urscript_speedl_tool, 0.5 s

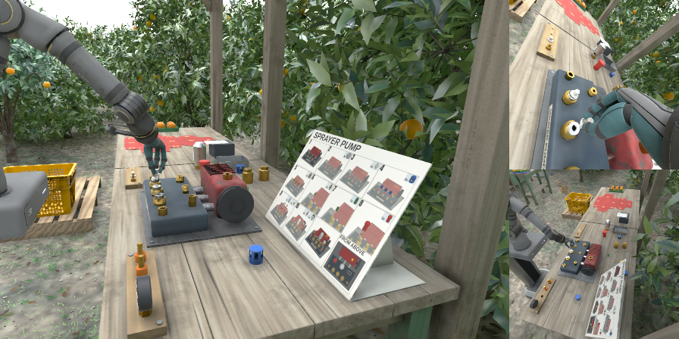R -282 272 952, 0 100 0, 33 0 94, 5, tips 13 29 105, 20 46 106, 5 48 106. Base. Camera 412, 1 27 96, 100 -3 0

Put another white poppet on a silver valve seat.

speedl(in_tool([0.002, 0.003, 0.041, -0.02, 0.00, 0.00]), a=5)
rq_move(255)
set_thumb([0.000, 0.000, 0.000])
set_index([0.000, 0.000, 0.000])
set_middle([0.000, 0.000, 0.000])
set_base([0.000, 0.000, 0.000])
